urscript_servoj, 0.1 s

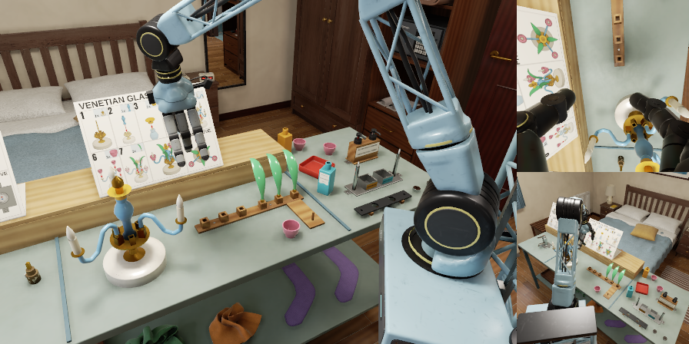R joints 17 26 8 93 -16 61 -128, 722 -182 1182, -1 -19 -98, -58 80 -14, 71, tips 0 -48 176, 30 124 157, 0 46 178, -30 122 159. Torso joints 567. Base. Camera 283 652 1651, 22 -81 -54, -96 -27 1
servoj([0.2951, 0.4480, 0.1371, 1.6302, -0.2833, 1.0646, -2.2276])
rq_move(136)
set_thumb([0.000, -0.048, 0.176])
set_index([0.030, 0.124, 0.157])
set_middle([0.000, 0.046, 0.178])
set_ring([-0.030, 0.122, 0.159])
set_torso([0.567])
set_base([0.000, 0.000, 0.0000])

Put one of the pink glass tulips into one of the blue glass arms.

servoj([0.3387, 0.4413, 0.0485, 1.6488, -0.2130, 1.0300, -1.9734])
rq_move(135)
set_thumb([0.000, -0.049, 0.176])
set_index([0.030, 0.125, 0.157])
set_ring([-0.030, 0.126, 0.156])
set_base([0.000, 0.000, -0.0003])
